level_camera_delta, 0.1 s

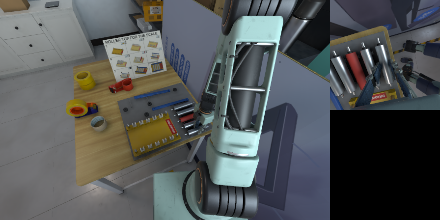R 192 695 385, 1 100 0, 39 0 -92, 29. Camera 734, 0 80 60, 100 0 0

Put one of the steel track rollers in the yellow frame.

R500491500500500500492
